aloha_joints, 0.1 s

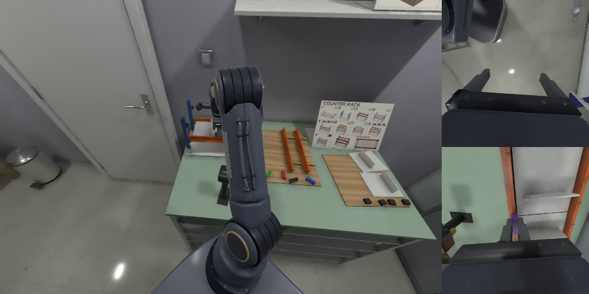R joints 6 32 -35 81 2 60 103, 457 -478 164, 0 0 -100, 66 -75 0, 12. L joints 43 -29 -22 123 -21 67 -39, 90 441 252, 0 0 -100, -34 94 0, 110. Torso joints 414. Base. Head -45 48. Camera 27 -56 743, 47 -47 -75, -71 -71 0
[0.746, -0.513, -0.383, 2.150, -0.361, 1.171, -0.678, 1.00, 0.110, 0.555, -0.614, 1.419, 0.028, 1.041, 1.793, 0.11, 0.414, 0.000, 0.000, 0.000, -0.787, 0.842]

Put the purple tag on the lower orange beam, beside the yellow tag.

[0.746, -0.513, -0.383, 2.150, -0.361, 1.171, -0.678, 1.00, 0.115, 0.562, -0.612, 1.425, 0.032, 1.028, 1.791, 0.00, 0.414, 0.000, 0.000, 0.000, -0.784, 0.842]
